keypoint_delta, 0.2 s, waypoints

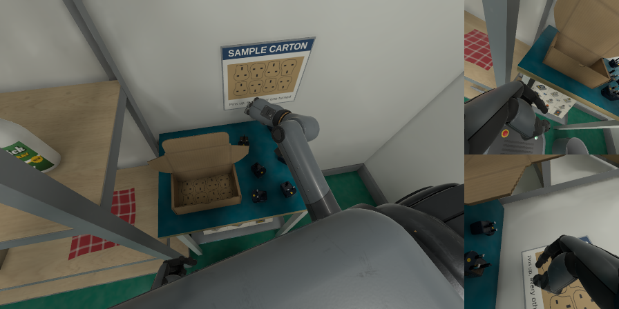R 82 527 517, -6 69 72, -86 -40 31, 4, tips 16 32 123, 25 61 125, 6 44 75, -13 40 67. L -112 672 36, 80 55 24, 53 -47 -71, 4, tips 17 -32 123, 25 -61 125, 6 -44 75, -13 -40 67. Base. Head -21 57. Camera 1491, 0 84 54, 100 0 0

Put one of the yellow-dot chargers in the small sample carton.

R495501499510500501503496505t501499501i500500500m500501500r500501500 L500500500503498497498502504t500501501i500500500m500500500r500500500 B500500500 E501500
